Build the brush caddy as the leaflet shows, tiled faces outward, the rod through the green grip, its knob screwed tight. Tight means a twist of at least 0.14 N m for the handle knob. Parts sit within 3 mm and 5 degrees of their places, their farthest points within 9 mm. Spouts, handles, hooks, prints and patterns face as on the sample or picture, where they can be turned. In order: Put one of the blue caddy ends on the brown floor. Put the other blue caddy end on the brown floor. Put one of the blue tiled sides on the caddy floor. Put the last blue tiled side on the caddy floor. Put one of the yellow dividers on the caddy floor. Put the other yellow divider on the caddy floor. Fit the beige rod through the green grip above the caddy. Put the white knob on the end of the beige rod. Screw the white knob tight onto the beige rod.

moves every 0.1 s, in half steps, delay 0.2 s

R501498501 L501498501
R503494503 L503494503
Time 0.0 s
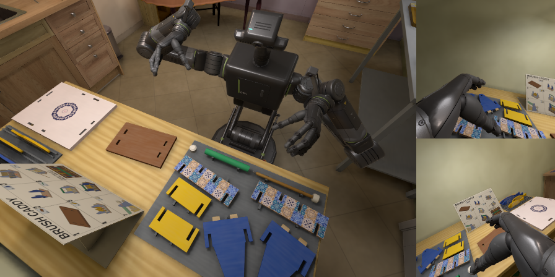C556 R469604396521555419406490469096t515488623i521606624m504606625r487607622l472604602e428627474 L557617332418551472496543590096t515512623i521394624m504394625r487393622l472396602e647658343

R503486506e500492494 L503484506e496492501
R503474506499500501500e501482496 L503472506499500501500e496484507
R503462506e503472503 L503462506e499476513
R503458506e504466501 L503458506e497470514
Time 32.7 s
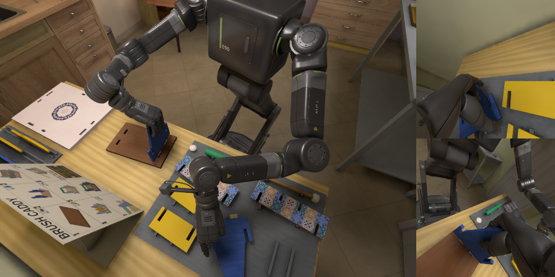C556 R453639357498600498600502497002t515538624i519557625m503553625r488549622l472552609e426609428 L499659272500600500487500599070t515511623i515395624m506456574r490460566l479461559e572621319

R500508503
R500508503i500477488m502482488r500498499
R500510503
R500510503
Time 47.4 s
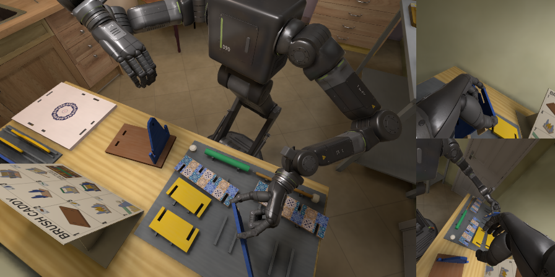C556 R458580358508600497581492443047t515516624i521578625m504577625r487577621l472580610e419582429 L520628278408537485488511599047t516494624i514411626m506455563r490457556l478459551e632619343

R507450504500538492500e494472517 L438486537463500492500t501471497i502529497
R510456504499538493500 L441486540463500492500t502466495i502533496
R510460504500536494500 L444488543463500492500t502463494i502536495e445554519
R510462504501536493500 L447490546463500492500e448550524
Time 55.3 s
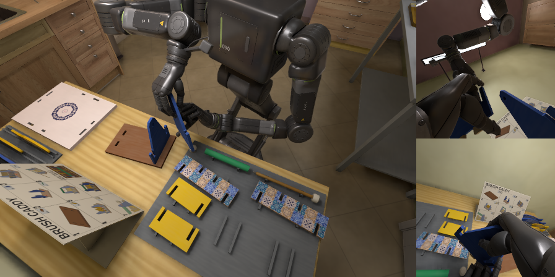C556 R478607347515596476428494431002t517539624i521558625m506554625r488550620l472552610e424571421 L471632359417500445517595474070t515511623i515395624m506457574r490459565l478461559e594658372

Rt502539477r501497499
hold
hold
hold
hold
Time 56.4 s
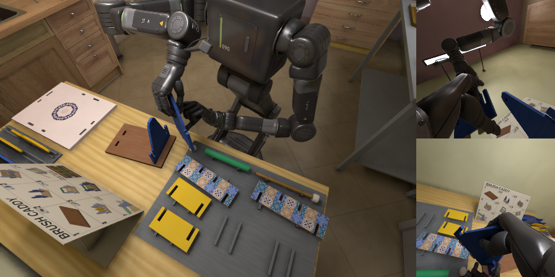C556 R478607347515596476428494431002t517539624i521558625m506554625r488550621l472552610e424571421 L476632362417500445518595474070t515511623i515395624m506456574r490460566l478461559e597658372

L566496459510478496500
L550494418514470494500
L540494405514468494500
R497488492496500501500 L537494402514466494500e509500545
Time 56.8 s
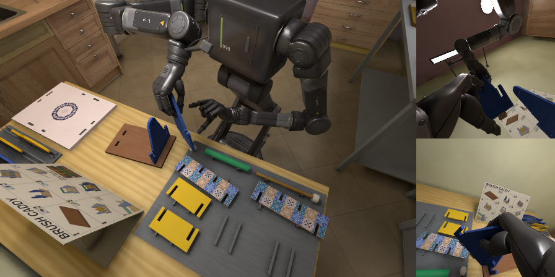C556 R478607348515596476428494431002t517539624i521558625m506554625r488550621l472552610e424572421 L492632360423505436522596481070t515511623i515395624m506456574r490460566l478461559e612654379

R498468482487498504500 L539494401516466493500e499504555
R496442470479498507500 L540496402516466493500e489508557
R494424460473496510500 L543496405516466493500e476510555
R491414455469496512500 L546498405517466491500e464514560
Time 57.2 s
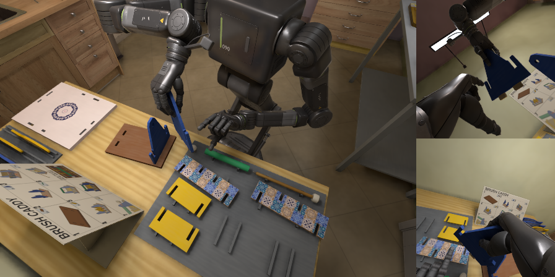C556 R478602345513595471429488431002t517539624i521558625m506554625r488550621l472552610e424570421 L501631338441516421529596498070t515511623i515395624m506456574r490460566l478461559e614653387

R484410453469498512500 L547498406517468491500e462514541
R473410456469502512500 L550502409520468491500e465514516
R460412461468508510500t500539478 L552502413521468493500e474510486
R453424471472512509500 L555506419523468491500e484508470
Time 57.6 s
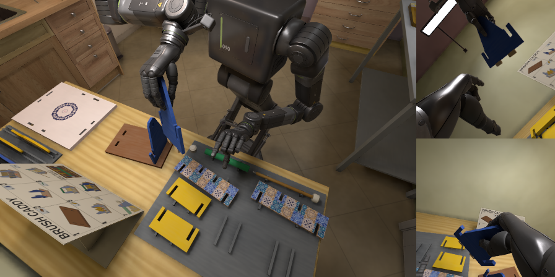C556 R475584334506587451432468434002t517539624i521558625m506554625r488550621l472552610e426564421 L512631318462529412533593516070t515511623i515395624m506456574r490460566l478461559e609656397

R450440482480512506500 L557508425521470490500e490506462
R452458492486512503500 L560510430523472491500e495502459
R459470499490512501500 L565510434524472493500e500500458
R449478503493516499500 L555508450521478493500e500498463
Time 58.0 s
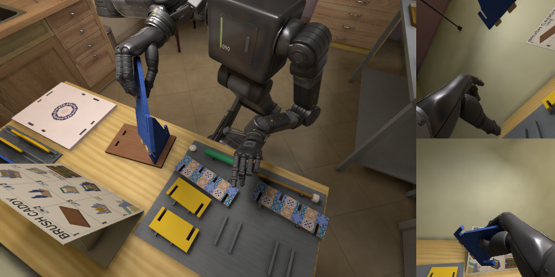C556 R465569328497577436429453447002t517539624i521558625m506554625r488550621l472552610e426560423 L525634300484545412533587538070t515511623i515395624m506456574r490460566l478461559e605657392

R425482508493524499500 L531506474511486494500e501500479
R425486510494524497500 L511500491504494499500e499500490
R460492509
R490496504500504500500
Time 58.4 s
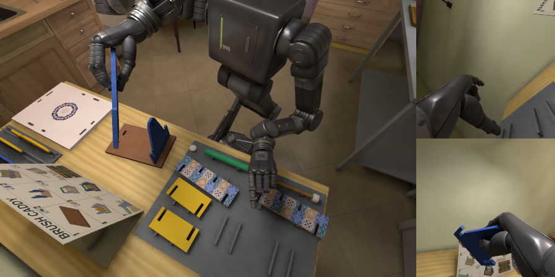C556 R451564328488573433423451460002t517539624i521558625m506554625r488550621l472552610e424560426 L535636291498555417530580552070t515511623i515395624m506456574r490460566l478461559e606657385

hold
hold
L500500500
hold
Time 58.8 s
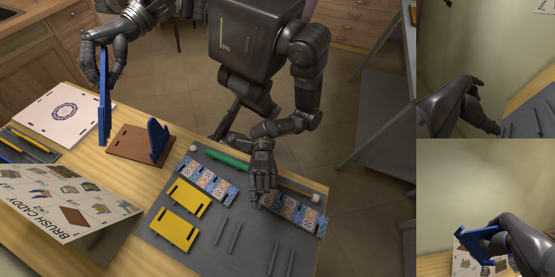C556 R449564329486573434421451463002t517539624i521558625m506554625r488550621l472552610e423559427 L535636291498555417530580552070t515511623i515395624m506456574r490460566l478461559e606657384

R493500504500502500500 L504500499501498499500
R459508513503514497500 L527504481510490496500
R425516522504524493500 L553510460520482494500
R428520522504522493500e489508520 L566516453528480494500
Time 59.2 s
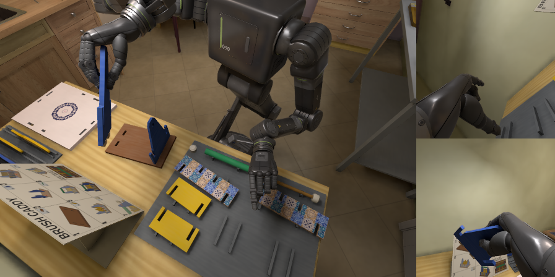C556 R447564329485574434420451464002t517539624i521558625m506554625r488550621l472552610e423559427 L536636290499557418530579554070t515511623i515395624m506456574r490460566l478461559e606657384

R449518517506516494500t499538478i499474487m499488494e492502517 L569518456531480494500
R456520519508516494500e494504511 L569516461531482494500
R451530524510518493500e492510514 L569516467532486496500
R442544533513522490500i499474487m501489494r500495497e490514516 L566516475534488497500
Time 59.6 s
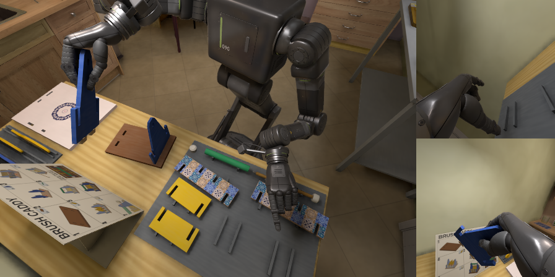C556 R433569333479577440413457474002t516539624i520558625m504554625r488550621l472552610e421561431 L551641281513572432523565573070t515511623i515395624m506456574r490460566l478461559e607655377

R437556539518524487500e489514520 L559514483533490498500
R440566544521524484500 L540510491525494500500
R448570547521522484500 L525506497517498500500
R455572548524520484500 L525506500518500501500
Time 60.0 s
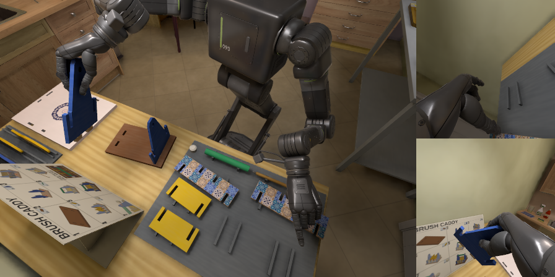C556 R421580341477585453407467485002t516539624i521558625m504554625r488550621l472552610e419564435 L565645276520585452518545587070t515511623i515395624m506456574r490460566l478461559e612651368

R462578550525518483500 L535508501525502503500
R469578548524518481500 L541508504530506504500
R473574547524516481500e492522514 L542506508533510507500
R478572545524514484500e494516511 L538504512531514511500
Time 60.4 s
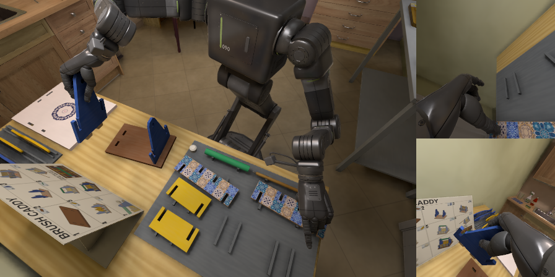C556 R412597351483594471402481494002t516539624i521558625m504554625r487550621l472552610e416570439 L572647277518592466518530594070t515511623i515395624m506456574r490460566l478461559e615648365

R478572545524512484500 L530498515527518513500
R479580544523512483500 L520496520523520511500
R479582541520512486500 L513490518517520511500
R483586531515510490500 L507494516510516510500
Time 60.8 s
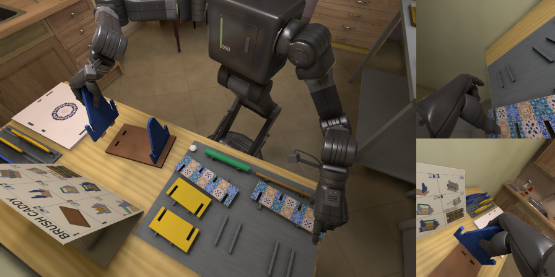C556 R407613361493599490400493502002t516539624i521558625m504554625r487550621l472552610e415575442 L579649280508599486527512595070t515511623i515395624m506456574r490460566l478461559e622644363

R490580518510506493500e500532503 L503496511507514507500
R494566509e500522503 L503498517510518510500
R497546503 L507504521513524515500
R501524501500500500500 L509526523516524515500
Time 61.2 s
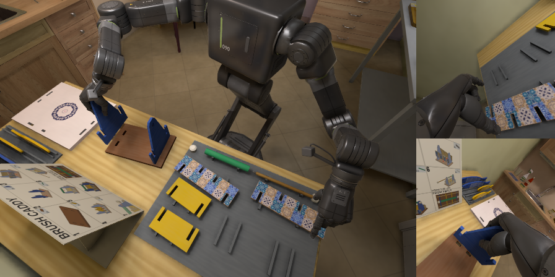C556 R405631367500600500400500508002t516539624i521558625m504554625r487550621l472552610e414583443 L580648283500600493539506592070t515511623i515395624m506456574r490460566l478461559e624642364

R501504501 L506544517513520513500
L503550511507512507500
L500544506
Rt499538479 L497524503
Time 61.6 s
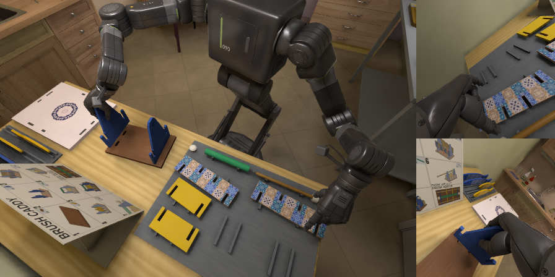C556 R405636367500600500400500508002t516539624i521558625m504554625r487550621l472552610e415585443 L581655287490599504552502585070t515511623i515395624m506456574r490460566l478461559e626643368

hold
hold
hold
hold
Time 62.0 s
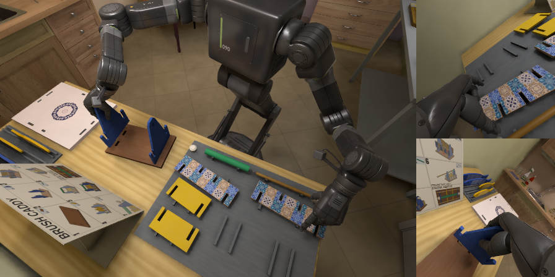C556 R405636367500600500400500508002t516539624i521558625m504554625r487550621l472552610e415585443 L581659287490599504553502585070t515511623i515395624m506456574r490460566l478461559e625644371

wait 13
R499506501499498501500
R496514501
R496516501499498501500
R496510501499498501500
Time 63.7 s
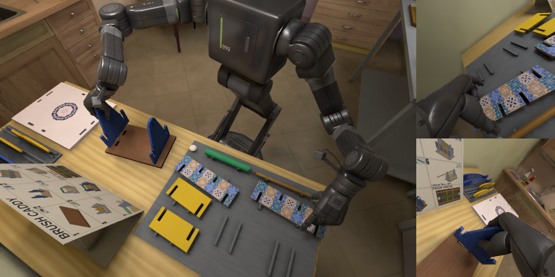C556 R405636367500600500400500507002t516539624i521557625m504554625r487551621l472552610e414585443 L581659287490599504553502585070t515511623i515395624m506456574r490460566l478461559e625644371

R497506503
hold
hold
R500498500
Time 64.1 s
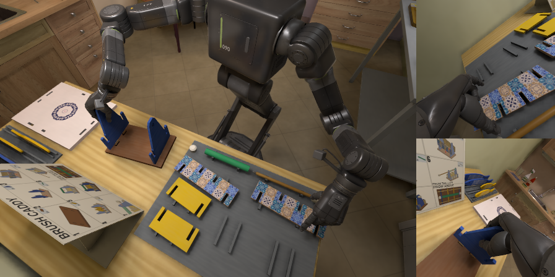C556 R404639367499600499400499506002t516539624i521557625m504554625r487551621l472552610e414586444 L581659287490599504553502585070t515511623i515395624m506456574r490460566l478461559e625644371

hold
hold
R499498501
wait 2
R499500501499500501500
R499502501500500503500
R499506501
R499508501
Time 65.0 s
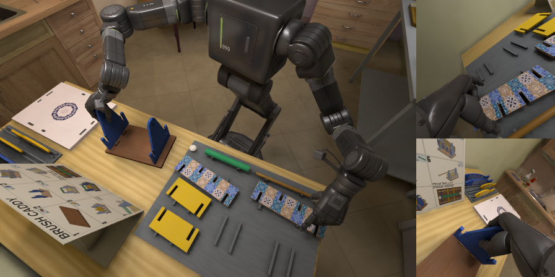C556 R404639367498600499400498506002t516539624i521557625m504554625r487551621l472552610e414587444 L581659287490599504553502585070t515511623i515395624m506456574r490460566l478461559e625644371

R500510503
R500510503t498538479i498474486
R499510501
R499512501
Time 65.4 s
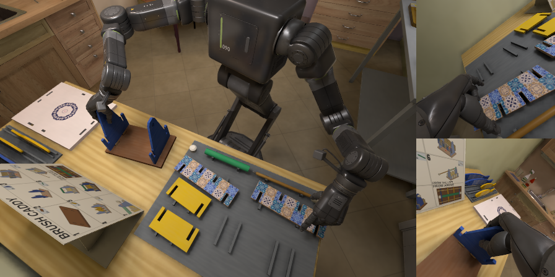C556 R404641367497600499400497506002t516539624i521557625m504554625r487551621l472552610e415588444 L581659287490599504553502585070t515511623i515395624m506456574r490460566l478461559e625644371

R499512501
R499514501
R499516501
R499518501
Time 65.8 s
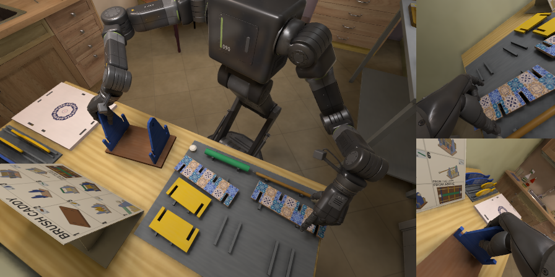C556 R404643367497600499400497506002t515538624i521557625m504554625r487551621l472552610e415588444 L581659288490599504553502585070t515511623i515395624m506456574r490460566l478461559e625644371

R499518501
R499500501
hold
hold
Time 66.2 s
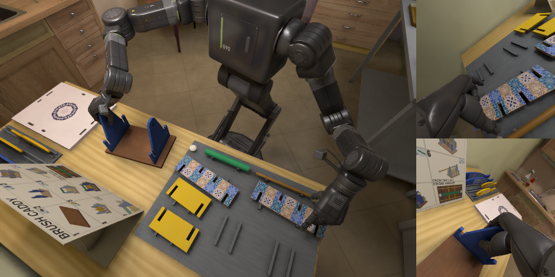C556 R404644367497600499400497506002t515538624i521557625m504554625r487550621l472552610e415589444 L581659288490599504553502585070t515511623i515395624m506456574r490460566l478461559e625644371

hold
R499500501
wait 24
Rt500538480i498474486
hold
Lm500500503r500500501
Lt501501500i502499500m499497520r500503509l501501504
Li504499500m498477542r499490538l502502523
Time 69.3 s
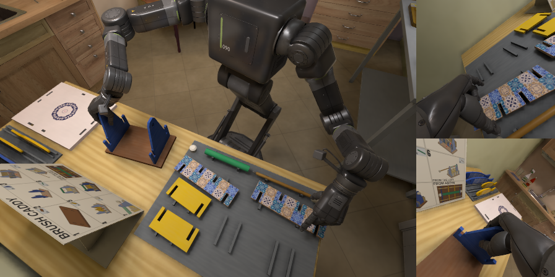C556 R404644367497600499400498506002t515538624i521557625m504554625r487550621l472552610e415589444 L581659288490599504553502585070t515511623i515395624m506456574r490460566l478461559e625644371

Li505499500m498453544r497462553l498480545
Lm499442528r498436542l491446541
Li502500500m500464509r499446517l492437518
Lm500481501r500474501l496459499
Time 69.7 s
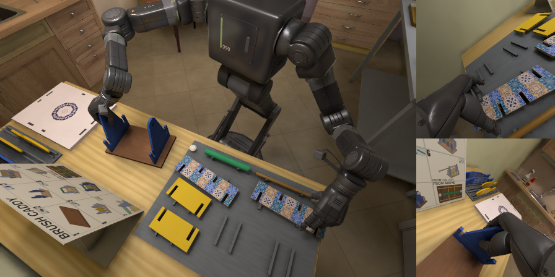C556 R404644367498600499400498506003t515538624i522557625m504554625r487550621l472552610e415589444 L581659288490599504553502585082t515512623i519394624m504435616r489451605l480461586e625644371

Lm500493500r500488498l500482494
Rt499532485i498479490m501492496r501495498 L499500501t500499501i500505502m500501500r500499499l500497499
Rt499513496i499492497m500497499r500498499 L497520500t500496501
Rt500499500i500501500m500501500r500501500 L499542499t500497501i500504501m500499500
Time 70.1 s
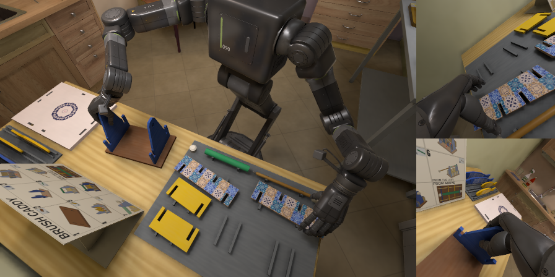C556 R404644367498600499400498506003t515538624i522557625m504554625r487550621l472552610e415589444 L581659288490599504553502585096t515512623i521394624m504395626r487398622l472399604e625644371

Rt500499500i501501500m500501500l500502500 L499548499t500492502i500505501m500501500
R500498503t500499500i501502500m500502500r500502500l500503500 L496540501t500498501i500498500
R500480503t500498500i500502500m500502500r500503500l500504500 L496522501t499496501i500496499m500501500
R500456503t499495500i500505500m500506500r500506500l500506500 L499508501t500487502i500501500m500503500
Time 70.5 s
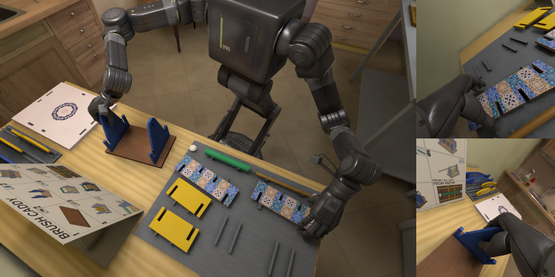C556 R404644367497600499400498506006t516536625i521559625m504555625r487552621l472553610e415589444 L581667287490599504553502585092t516507625i521403627m504397626r488399622l472399604e624646373

R500428503t499490499i500510500m500511500r500514500l500513500 Lt500502500i500497499m500500499
R501412501t499486499i500515500m500515500r500519501l500518500 Lt500496501i500501500m500503500
R501410501t500485500i499515500m500516500r500514501l500515500e499456499 Lt500509498i500497499m500499500
R501420501t500490500i499508500r500512500l501512500e500458497
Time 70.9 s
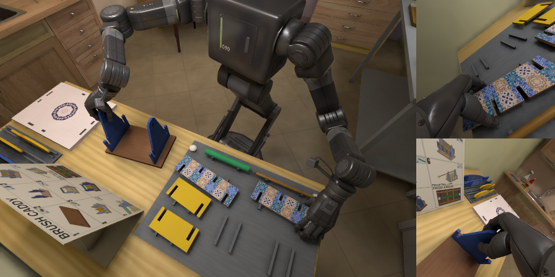C556 R404635368497600499400497506018t515531625i522564625m504562625r487559621l472561610e414586444 L581670287490599504553502585083t515499626i521403627m504400625r488399622l472399604e623647374

R500438503l501507499e500468503
R500454503e501470499 Lt500502499
R499474501e500480503 L499498501
Re500494500
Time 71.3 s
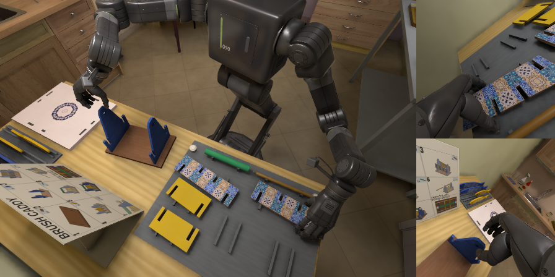C556 R405618368497600499400497506046t515517624i521578625m504577625r487577621l473578610e414578444 L581670287490599504553502585093t515507625i521400626m504399625r488399622l472399604e623646374

hold
hold
hold
hold
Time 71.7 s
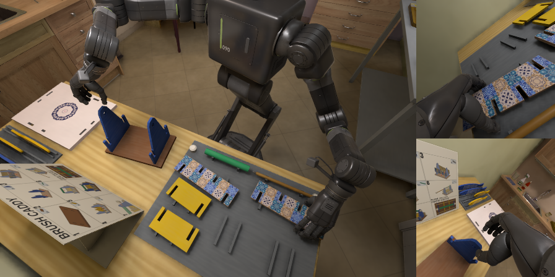C556 R405615368497600499400498506047t515516624i521578625m504578625r487578621l473580609e414575444 L581670287490599504553502585093t515507624i521400626m504399625r488399622l472399604e623647374

hold
R499502501
hold
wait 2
Lt500494500i500504500m500505500r500505500l501504502
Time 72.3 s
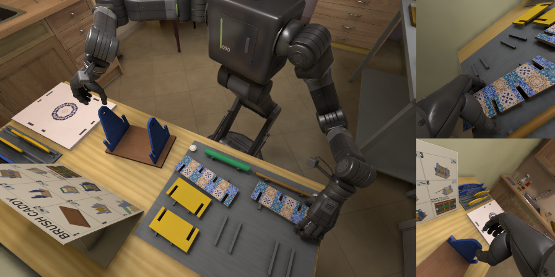C556 R405616368497600499400497506047t515516624i521578625m504578625r487578621l473580609e414575444 L581670287490599504553502585093t515507624i521400626m504399625r488399622l472399604e623647374

hold
Lt500494500i500504499m500505500r500505500l500504502
Lt500494500i500503499m500505500r500505500l500504502
Lt500494500i500504500m500505500r500505500l500504502
Lt500494500i500501500m500505500r500505500l500504502
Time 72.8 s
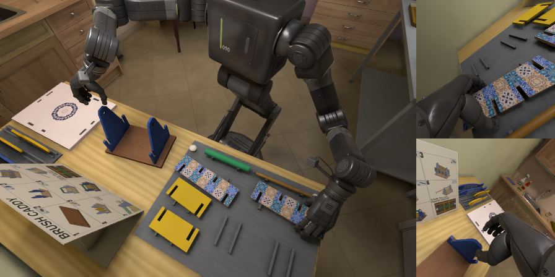C556 R405616368497600499400497506047t515516624i521578625m504578625r487578621l473580609e414575444 L581670287490599504553502585081t515501624i521404625m504404625r488404622l472404607e623647374

Lt500494500m500505500r500505500l500504501
Lt500498500i500502500m500501500r500505500l500504501
Lt500483500i500511501m500504500r500502500
Lt501465496i500520501m500508500r500504500l500498500
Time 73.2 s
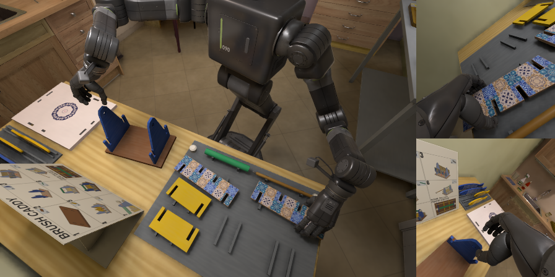C556 R404616368497600499400497506047t515516624i521578625m504578625r487578621l473580609e414575444 L581670287490599504553502585074t516496624i521405625m504409625r488409622l473411609e623647374

Lt502451489i499527499m500513499r500506500l500498500
Lm500515498l500501500
Lt500454488i499527498m501517498r501508500
Li500527498
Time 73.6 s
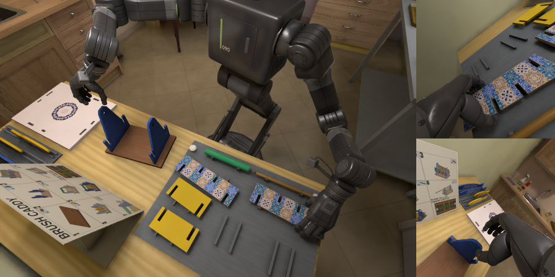C556 R404616368497600499400497506047t515516624i521578625m504578625r487578621l473580609e414575444 L580670287490599504553502585069t517492625i521408625m504408625r487409622l472410609e623647374

Ll500499500
R499498501
hold
R504496501499496501500t500505500i500495500m500495500r500495500l500495500 L499488501
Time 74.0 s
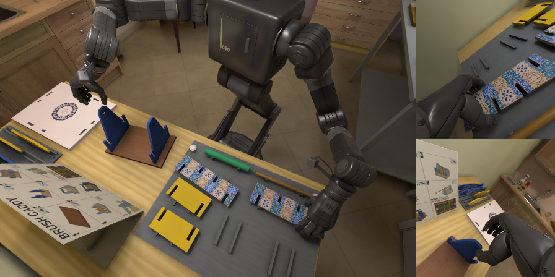C556 R404616368497600499400497506047t515516624i521578625m504578625r487578621l473580609e414575444 L581670287490599504553502585068t518492625i521409625m504409625r487410622l473412609e623647374

R513494498501488504500 L499464501
R524490496504480507500i500499500m500499500 L493436501501500501500t498454488
R534488491506472511500t501515497i500493499m501497499 L479416504504498507500
R538488490507468513500t500502500i500498500m500499500 L458418509511496514500
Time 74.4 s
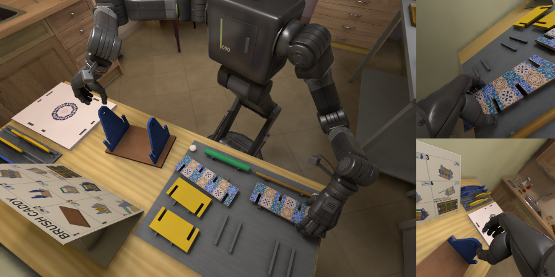C556 R406615367495600500400495500038t515520624i521573625m504573625r487574621l473575609e414575444 L580665287490599504553502585068t517492625i521409625m504409625r487409622l473411609e624647373

R540488488509466514500t501510498i500493499m500496499 L436436510519492521500
R541486490507466513500t500493501i500502500m500500501e503482497 L421452512521490524500
R540486491506466514500t500494501e503482497 L417460516523492525500
R540486491506464514500e503486497 L415460518524492527500
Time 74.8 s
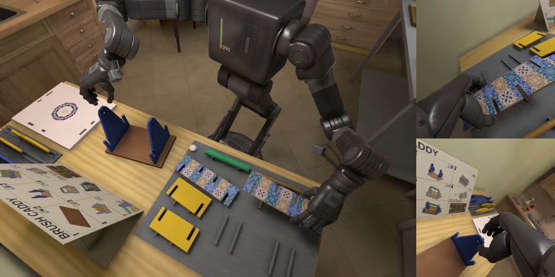C556 R414612365485599503404486476026t515529623i521569625m504571625r487573621l473575609e415573443 L570650289478597513549499587069t515492625i521409625m504409625r487409622l473410609e623644364

R540488491507466513500e503490494 L417464519524490527500
R540486491507466513500e506484491 L417464519524492524500
R541484490507466513500 L414462522526494522500
R541486493507466513500 L418466520524494521500e443512475
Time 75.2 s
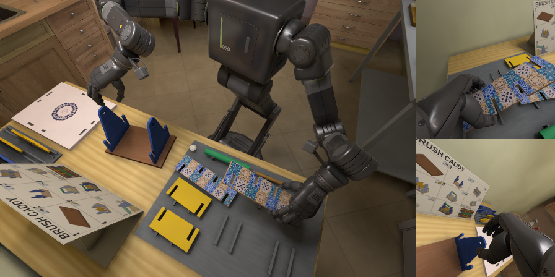C556 R423609363474597503415479452036t515522624i521572625m504572626r487573621l473575609e415570442 L551642293459587528544492590069t515492625i521409625m504409625r487409622l473410609e614646356

R541486493507466513500 L429472520521494518500
R540486491506466514500 L438474520520496517500
R541484493506466514500 L437474522521496515500
R541484493507466513500 L431472525524496515500
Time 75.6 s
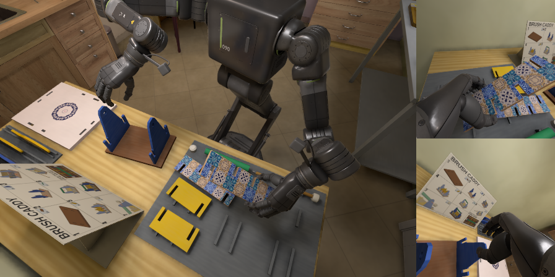C556 R431606360464593500433474431036t515522624i521572625m504572626r487573621l473575609e416567441 L534636298446575540542483589069t515492625i521409625m504409625r487409622l473410609e603647351

R541484493507466513500 L421470529527496515500
R541484493507466513500 L413468535530498518500r502508500l499501500
R541486493507466513500 L410466537531498517500e450498485
R540486491507466513500 L422470536528500511500e463494483
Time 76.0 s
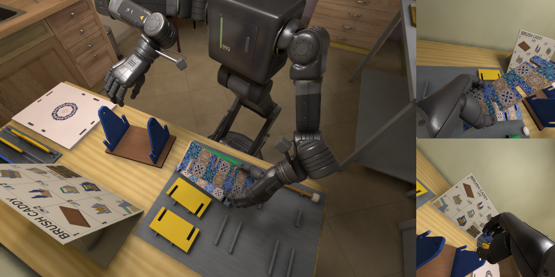C556 R440603358455589494455472415036t515522624i521572625m504572626r487573621l473575609e417564439 L518629303437559551542471586069t515492625i521409625m504409625r487409622l473410609e592649347

R541486493506466514500 L445476527521500507500
R541484493506466514500e504482499 L452480529520500508500
R541484493507466513500e506478500 L437480539526500508500
R540484494507466513500 L421480551533502507500
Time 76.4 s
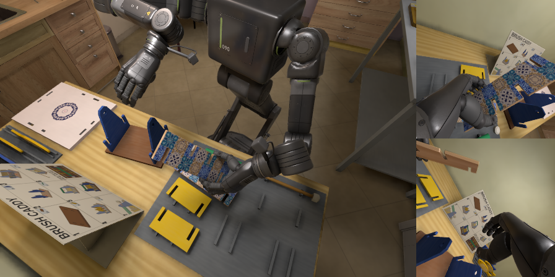C556 R448600355449585487481474405036t515522624i521572625m504572626r487573621l473575609e418561438 L503623310433543561545458579069t515493625i521409625m504409625r488409622l473412609e583648344

R540484494507466513500 L416482557533504504500
R540484494507464513500 L417484561533504504500e445498510
R540484494506464514500 L423490561533504501500e466496506
R541484493506466514500 L434494556528504500500e483494497
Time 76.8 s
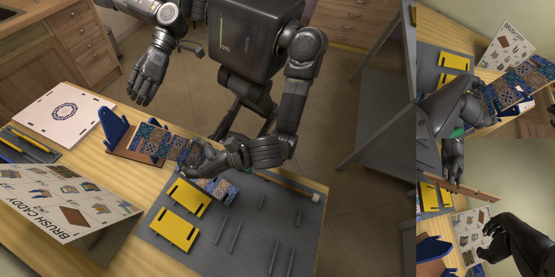C556 R457597353445580478509479403036t515522624i521572625m504572626r487573621l473575609e420557437 L486619321433525570549443566069t515493625i521409625m504409625r488409622l473412609e570649346

R541486493507466513500 L454498541523504500500e490494496
R541486493507466513500 L469498529516502501500e487498502
R541484493507466513500 L478498520510500501500
R540486491507466513500 L487498516506500500500
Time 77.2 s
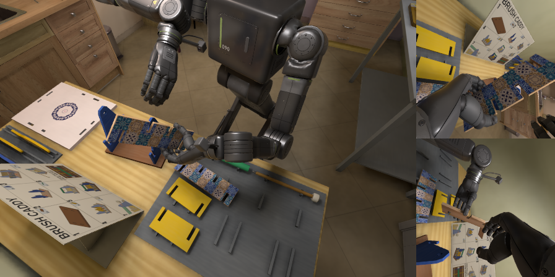C556 R465594350444576467535486407036t515522624i521572625m504572626r487573621l473575609e421554437 L473618332435510576550431552069t515493625i521409625m504409625r488409622l472412609e564648346

R535488490506466514500
R528496486504468513500
R517510477506470511500 L501498501
R504524473506476508500
